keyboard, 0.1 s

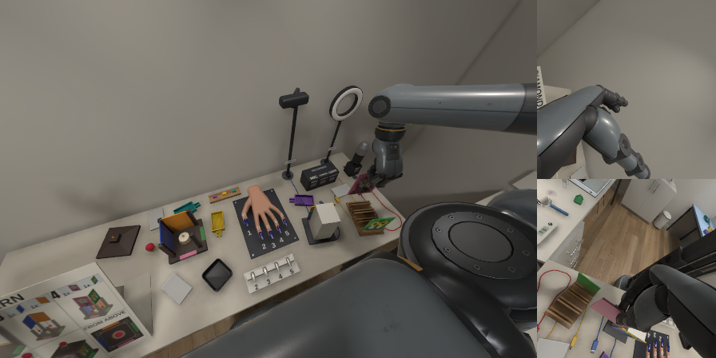R 322 436 362, -3 97 25, 12 25 -96, 0, tips 15 31 125, 23 45 118, 6 46 116, -13 41 66. L -523 220 45, 15 -5 99, 95 -25 -16, 96, tips 17 13 122, 29 -106 123, 6 -107 125, -18 -107 121. Base. Head -23 51. Camera 1526, 0 78 63, 100 0 0

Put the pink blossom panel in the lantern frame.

R> a23 f1 s5
